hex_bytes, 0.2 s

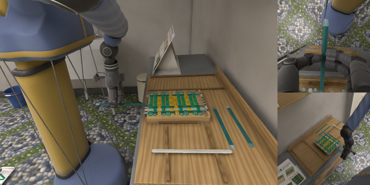R -145 450 766, -2 100 1, 10 -1 99, 7, tips 0 -16 158, 15 14 160, -15 14 160. Base. Camera 499, -4 46 89, 100 9 0

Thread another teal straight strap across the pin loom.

7A37FE81F800800800FFF800800800800800800800800800800800800
